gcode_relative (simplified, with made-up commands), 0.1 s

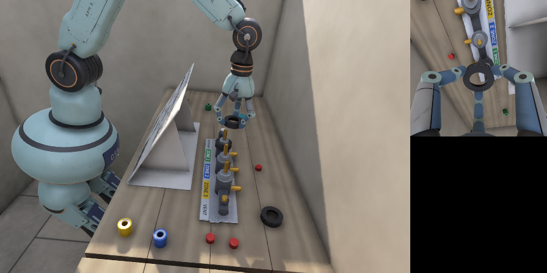R 461 -48 174, 0 1 -100, -72 70 0, 51, tips 0 -33 146, 29 17 146, -29 17 146. Base. Camera 370 -713 521, 1 85 -53, 100 4 8

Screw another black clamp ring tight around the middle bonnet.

G91 G1 X-4.9 Y-14.8 Z-8.2 A-0.2 B0.4 C3.7 S36.3
